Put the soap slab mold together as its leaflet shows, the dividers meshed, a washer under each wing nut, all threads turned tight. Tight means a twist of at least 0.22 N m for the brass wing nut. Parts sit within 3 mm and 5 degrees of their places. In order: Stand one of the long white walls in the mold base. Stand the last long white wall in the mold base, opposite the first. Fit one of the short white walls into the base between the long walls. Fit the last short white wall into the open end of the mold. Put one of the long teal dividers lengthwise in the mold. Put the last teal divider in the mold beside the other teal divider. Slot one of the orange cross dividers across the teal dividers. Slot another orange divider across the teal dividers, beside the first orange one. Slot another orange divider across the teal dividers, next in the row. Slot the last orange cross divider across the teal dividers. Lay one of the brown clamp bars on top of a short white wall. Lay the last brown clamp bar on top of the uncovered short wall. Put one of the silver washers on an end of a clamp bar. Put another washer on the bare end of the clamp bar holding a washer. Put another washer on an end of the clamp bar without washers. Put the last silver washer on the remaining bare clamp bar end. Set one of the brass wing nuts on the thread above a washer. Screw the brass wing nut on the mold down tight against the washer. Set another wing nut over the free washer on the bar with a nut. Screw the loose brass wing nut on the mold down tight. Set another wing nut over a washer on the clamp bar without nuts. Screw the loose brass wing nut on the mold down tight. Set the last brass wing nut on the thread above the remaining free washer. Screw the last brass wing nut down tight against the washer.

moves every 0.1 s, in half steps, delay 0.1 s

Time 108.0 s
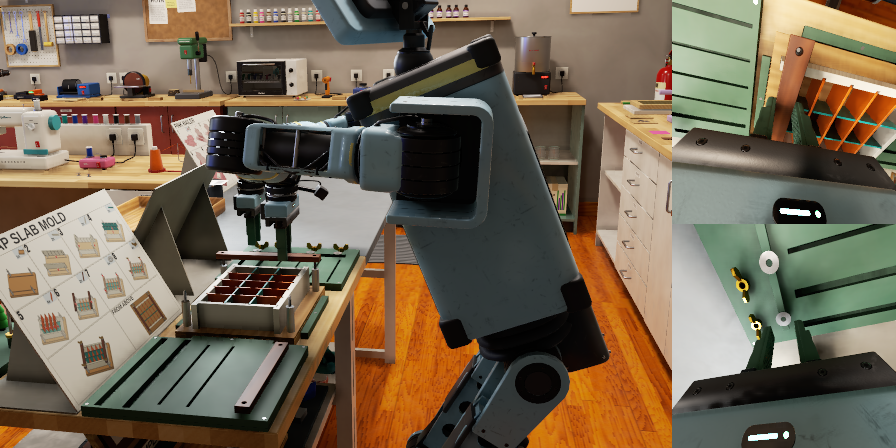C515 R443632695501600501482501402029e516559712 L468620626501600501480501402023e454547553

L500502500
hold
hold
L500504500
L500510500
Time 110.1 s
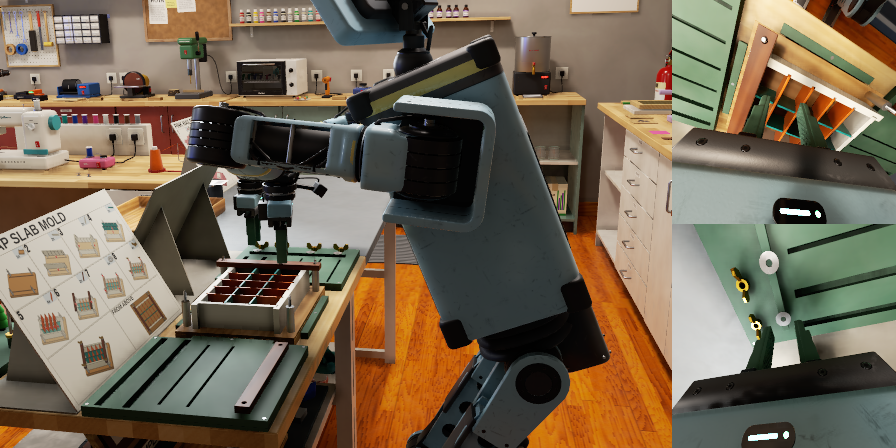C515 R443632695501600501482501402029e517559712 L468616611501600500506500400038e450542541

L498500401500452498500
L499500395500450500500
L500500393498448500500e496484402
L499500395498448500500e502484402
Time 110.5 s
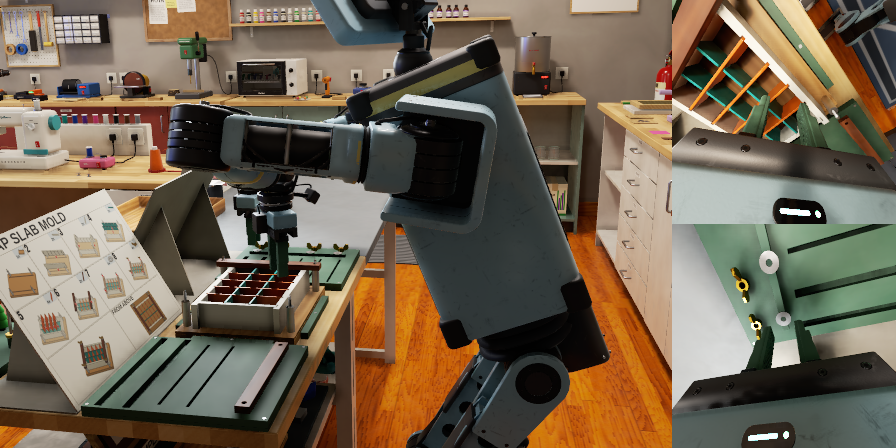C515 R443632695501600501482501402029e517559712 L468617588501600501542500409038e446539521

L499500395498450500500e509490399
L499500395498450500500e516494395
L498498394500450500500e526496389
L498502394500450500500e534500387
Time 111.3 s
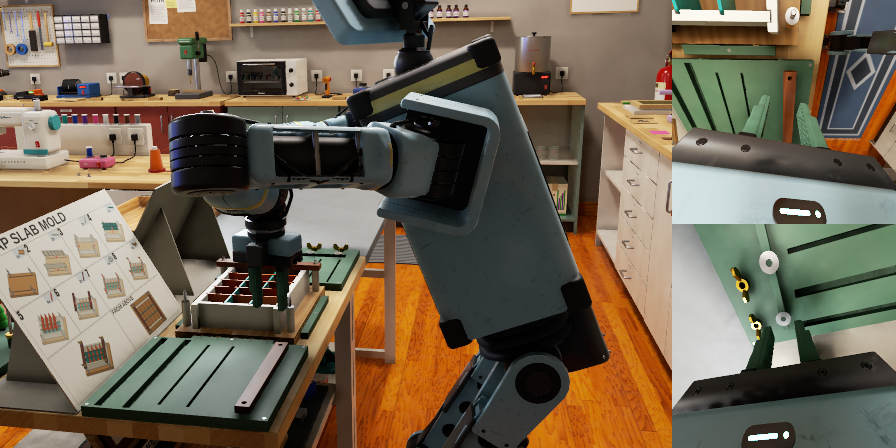C515 R443632695501600501482501402029e517559712 L467617544501600501593500463038e457537473

L499550446498474500500
L498558467500484502500e516530479
L500548484e503520495
L500534494500498500500
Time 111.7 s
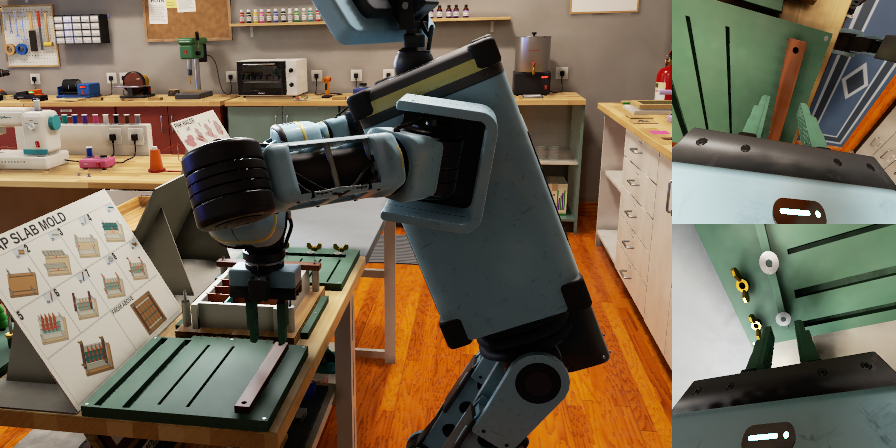C515 R443632695501600501482501402029e517559712 L467628533501600501598500480038e464544462

L500518500
hold
hold
hold
L500512500
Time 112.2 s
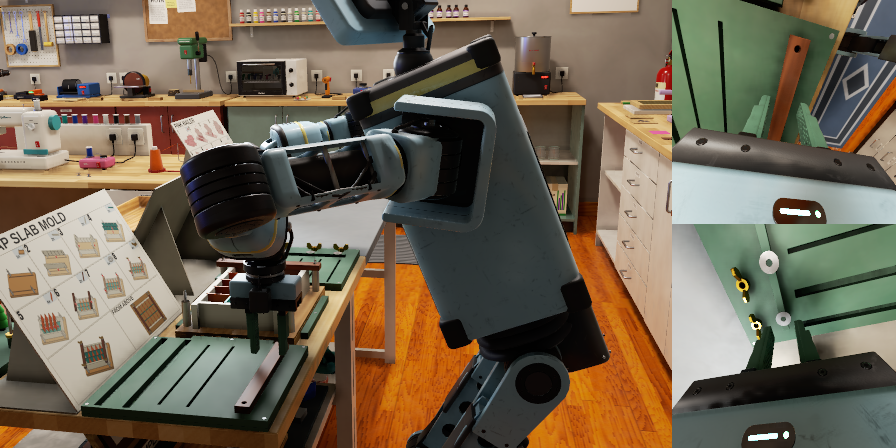C515 R443632695501600501482501402029e517559712 L467631533501600501598499480038e464546462

L500524500
L502530500
L502526500500500500462
L500516500
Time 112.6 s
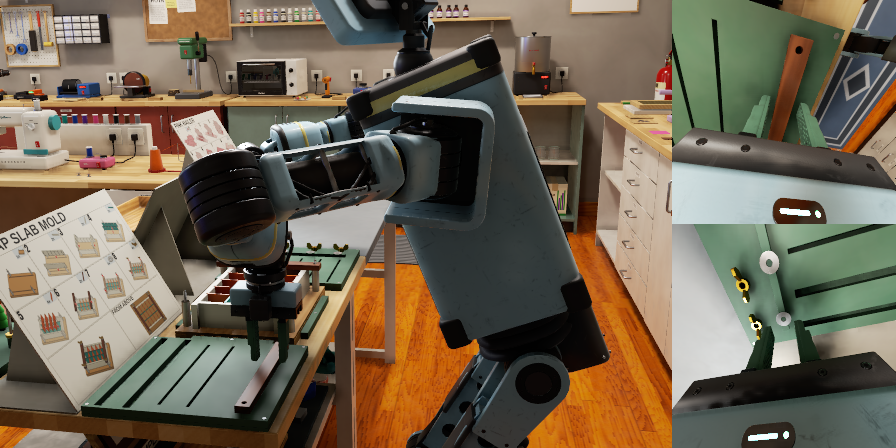C515 R443632695501600501482501402029e517559712 L467636533501600501598499480038e463549463

hold
hold
L500498500
L500488500
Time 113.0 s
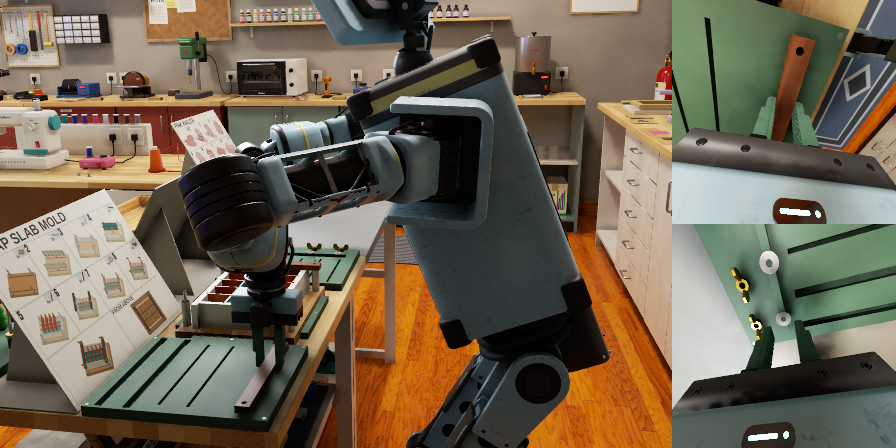C515 R443632695501600501482501402029e517559712 L467638533501600501598499480023e463550463

L499478504500504500500
L496466516500516500500
L493458527500530500500e484470525
L491460537498542500500e474466537
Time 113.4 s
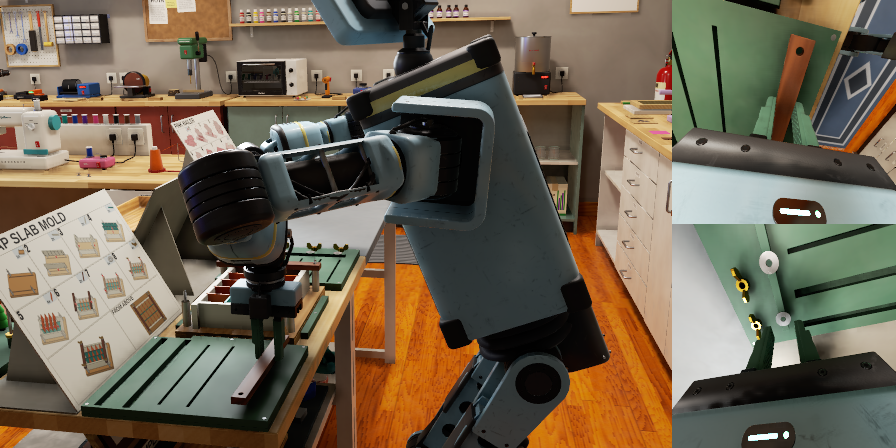C515 R443632695501600501482501402029e516559712 L467633534501600501597499475023e462548464

L489468545498550500500e470470546
L486472554500560500500e468474554
L484470562502568499500e470472563
L484468566500572498500
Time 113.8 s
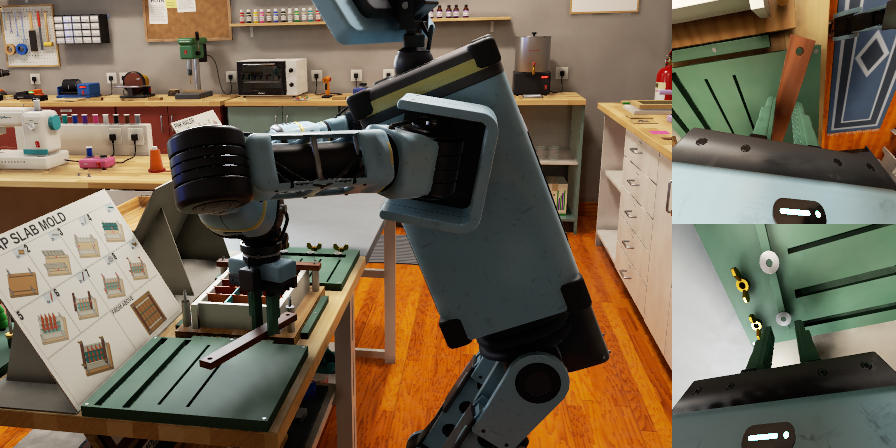C515 R443632695501600501482501402029e516559712 L465626544501600500580500440023e456541474

L483466568500574500500
L484468564500574500500
L484468564502572500500
L486472556502564500500e488480549
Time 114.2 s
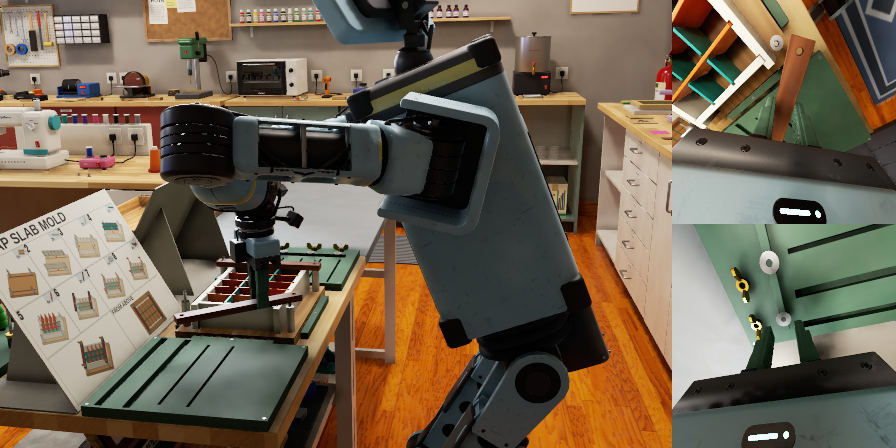C515 R443632695501600501482501402029e516559712 L461619558501600500536500407023e451536488

L488480547500556500500
L490492541500548500500
L491504537500542500500
L494516523500526500500
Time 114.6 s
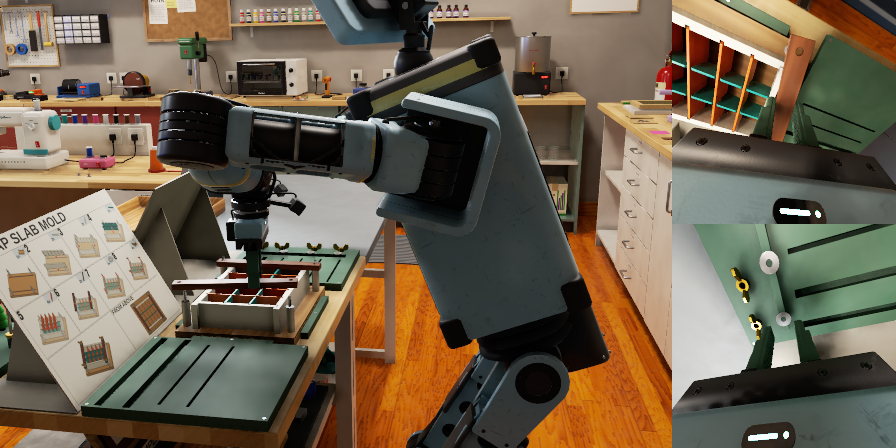C515 R443632695501600501482501402029e516559712 L458614569501600500493500400023e448533498

L498520510500512500500
L500514502
hold
hold
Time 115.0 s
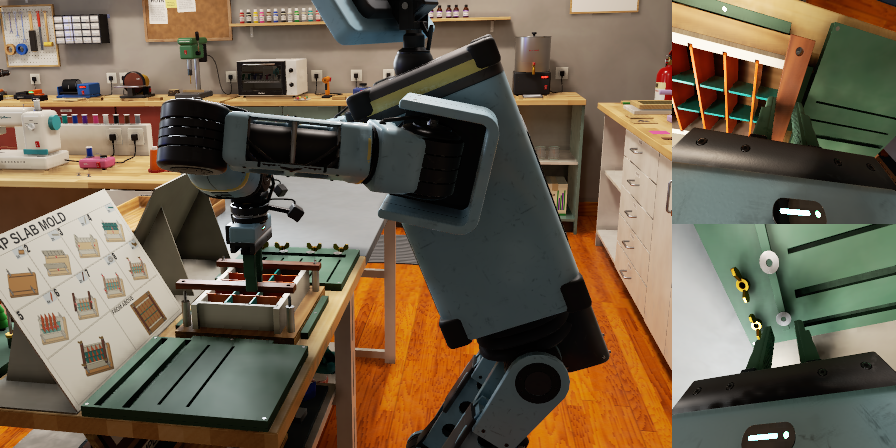C515 R443632695501600501482501402029e516559712 L458618573501600500480500402023e447536501

hold
L500506500
L500510498502500500500
L502510499
L500510500
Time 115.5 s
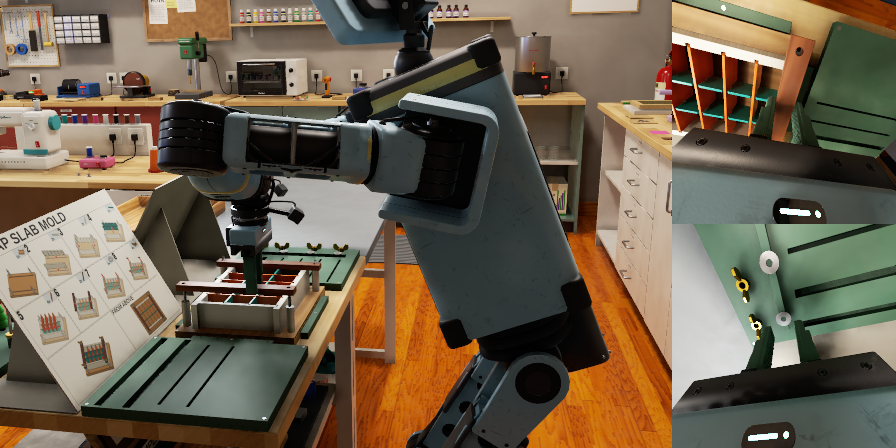C515 R443632695501600501482501402029e516559712 L458619572501600501480501402023e447537501

L500508500
L500506500
L500504500
hold
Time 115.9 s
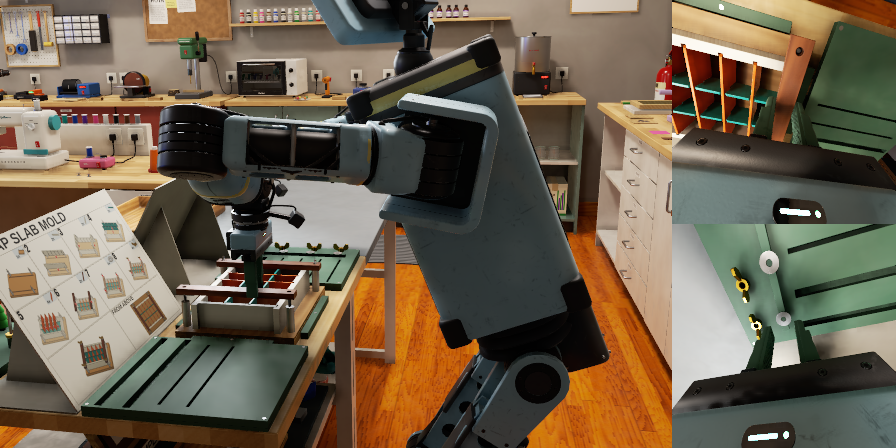C515 R443632695501600501482501402029e516559712 L458621572501600501480501402023e447538501

hold
R504506499 L500504500
R511512497500502498500 L500510500
R509518496 L500514500
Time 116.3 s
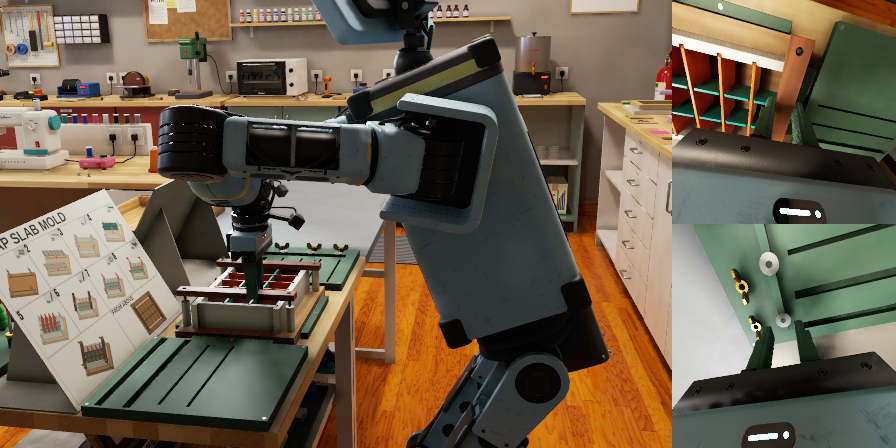C515 R444633694501600501482501402029e517559712 L458622572501600501480501402023e447538501

R502522499500500500500 L500514500
R500520500 L500514500
R500512500 L500512500
R500504500
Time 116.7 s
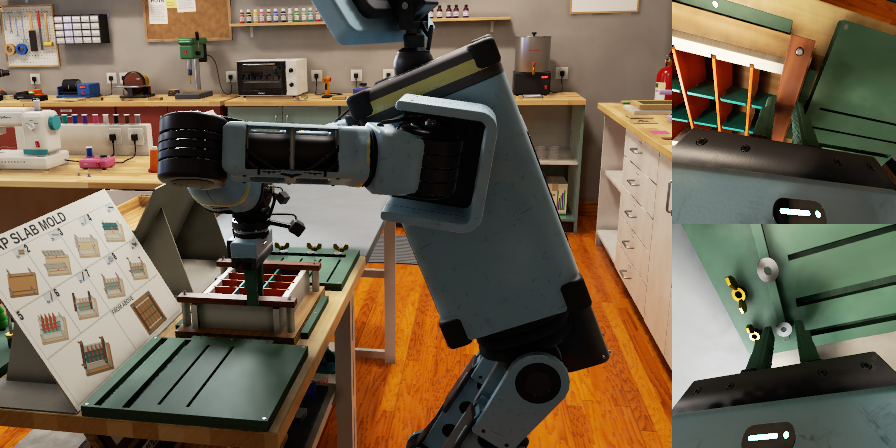C515 R445637694502600501481501402029e517561712 L458625572501600501480501402023e447540502

R500502500 L500502500
R500500500500500500471 L500502500500500500515
R500500500
hold
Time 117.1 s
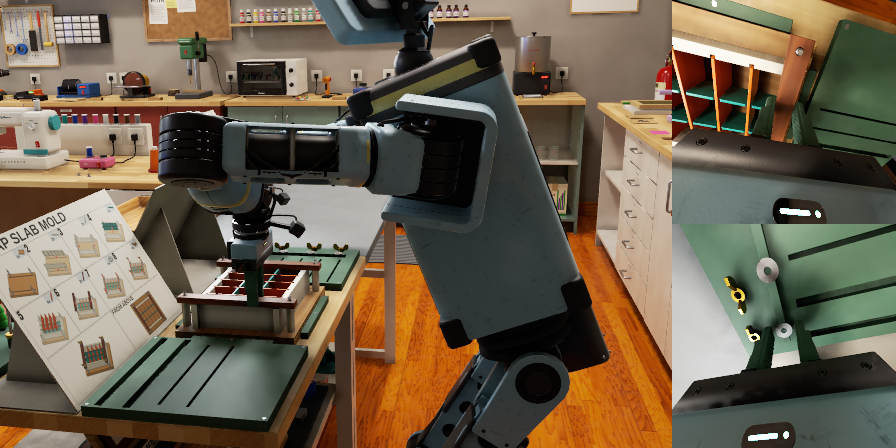C515 R445637694502600501481501402023e517561712 L458625572501600501480501402031e446540502

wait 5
R500498500 L500498500
R500486500 L500490500e501486502
R499472496 L499478496
R495452480e496476501 L500466475
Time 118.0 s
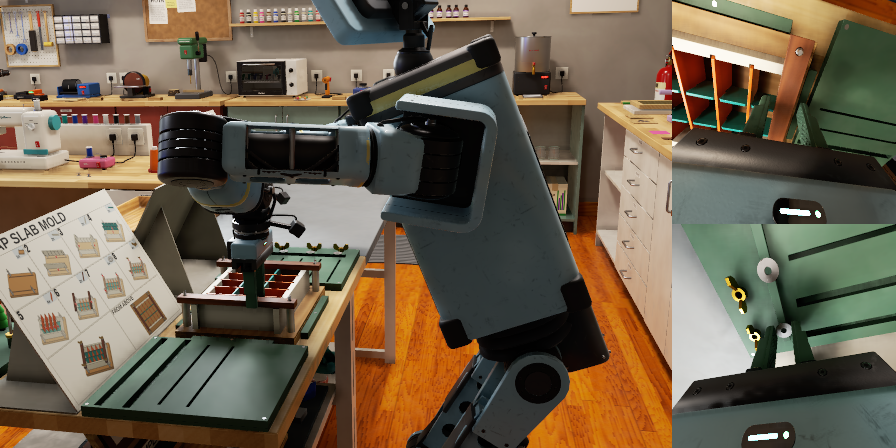C515 R445636694502600501481501402021e517561712 L458624572501600501480501402038e447539502

R492440459 L501460453500500500512
R486446433 L501454438
R482466415 L500452432
R479480404 L497448429
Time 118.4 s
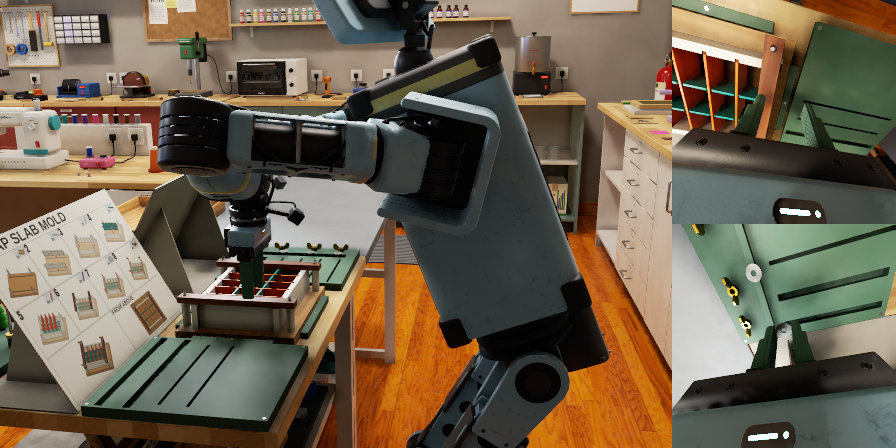C515 R443625686501600501481501402021e514556711 L458616564500600501480501402050e450534492

R478486400 L498446427
R478490398 L500446426499500498500
R476490397e443496457 L500448428e549480426
R477490395e442494451 L498454434
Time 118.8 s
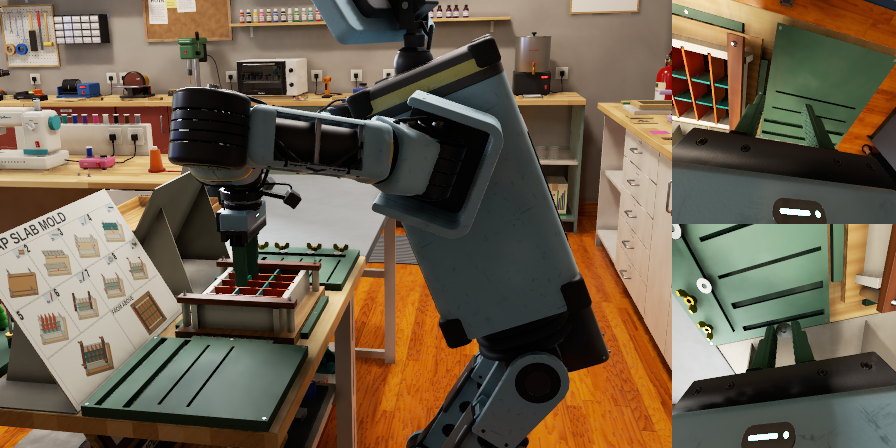C515 R438621664501600502481502402021e503557704 L457604548501600501480501402050e459529473

R477490395 L500462440
R477488395498500501500 L500472442
R477492395 L500482442
R476490397 L498498460
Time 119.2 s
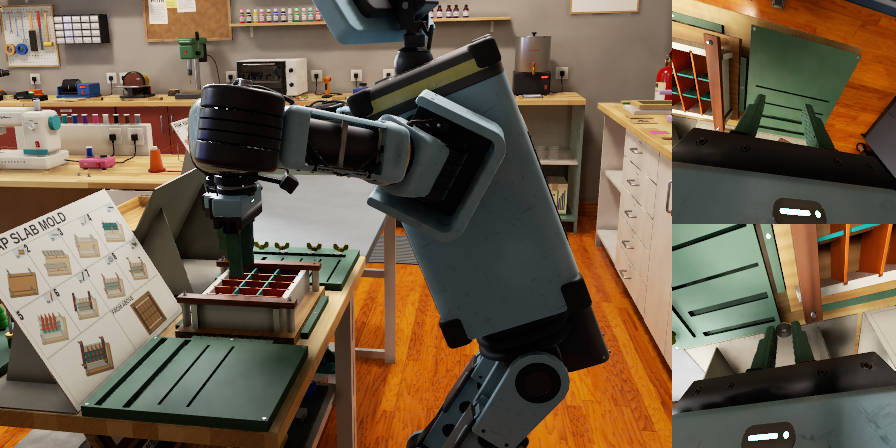C515 R433619641501600501481501402021e490556692 L457595534501600501480501402050e470528459

R477488395 L499512481
R476490397 L500512494
R475490395
R477490395
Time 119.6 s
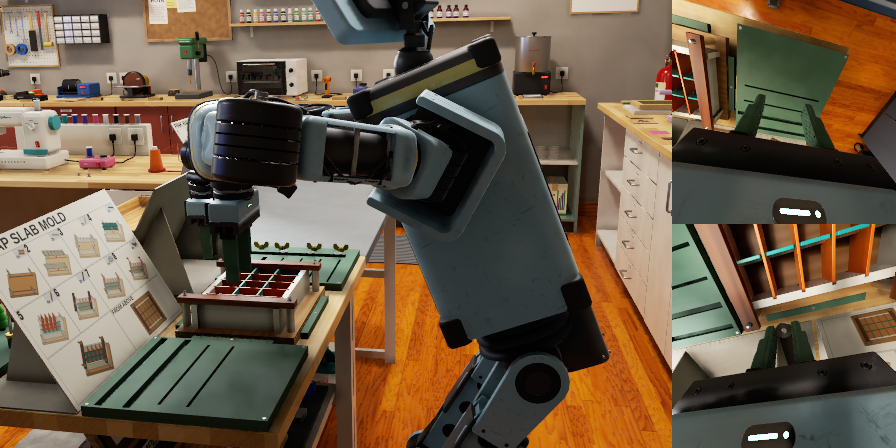C515 R428617618501600501481501402021e480556675 L457596528501600501480501402050e474531454

R476490397
R478492406
R481496413
R482506423
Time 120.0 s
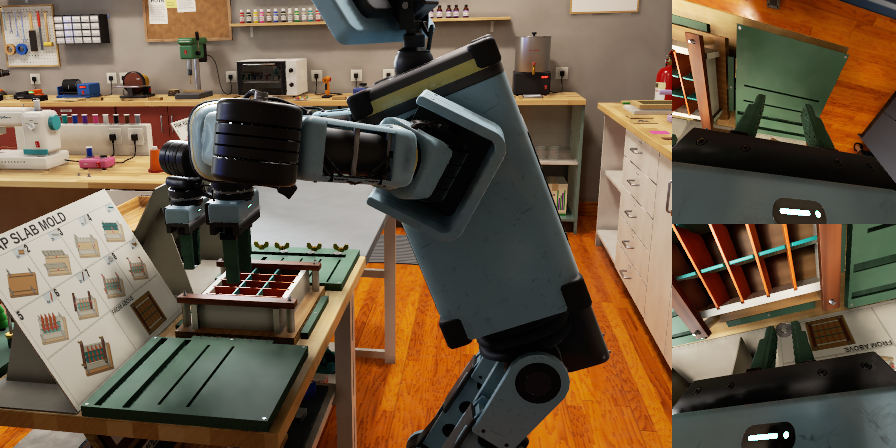C515 R423615595501600501481501402021e472556654 L457596528501600501480501402050e474531454

R484514430
R489522454
R493524478
R498516493
